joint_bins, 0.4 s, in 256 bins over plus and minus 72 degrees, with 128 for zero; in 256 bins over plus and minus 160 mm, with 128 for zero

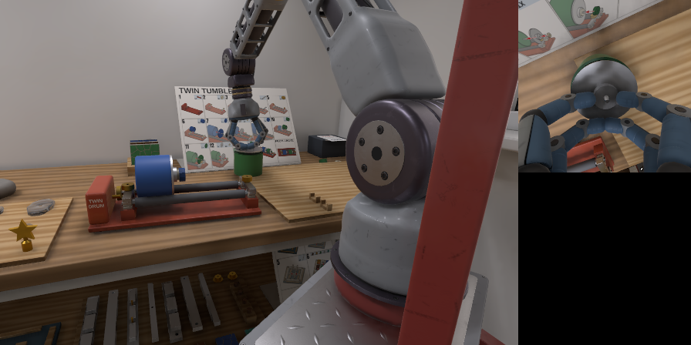R joints 26 36 90 -6 60 117, 806 -277 92, -14 -3 -99, -76 -64 12, 23, tips 18 -17 131, 18 22 131, -18 6 131, -18 -6 131. Torso joints 382. Base. Camera 205 420 290, 60 -75 -28, -78 -63 3

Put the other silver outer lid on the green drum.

128 129 128 128 127 128 44 128 121 132 128 139 133 128 138 134 128 118 134 128 128 128 128
